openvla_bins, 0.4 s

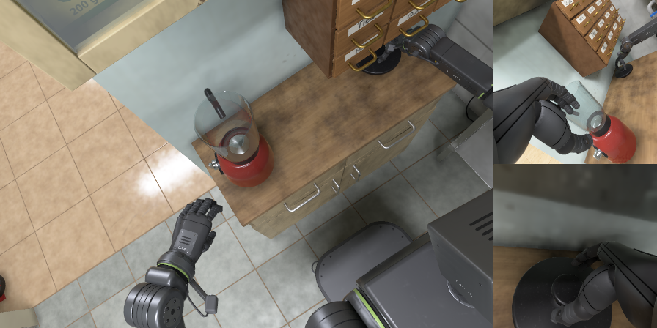R 417 -364 1107, -23 27 93, -4 -96 27, 66, tips 13 0 104, 20 79 105, 5 79 105, -8 34 55, -17 33 50. L -63 115 693, 28 -9 96, -19 97 14, 40, tips 13 -13 104, 17 -66 105, 4 -66 105, -10 -66 102, -23 -68 92. Camera 1869, -19 -28 -94

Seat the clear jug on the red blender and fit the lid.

128 129 131 127 129 128 210 128 128 128 128 128 128 128 128 128 128 128 128 128 128 128 128 128 128 128 128 128 127 128 128 128 128 128 128 128 128 128 128 128 128 128 128 128
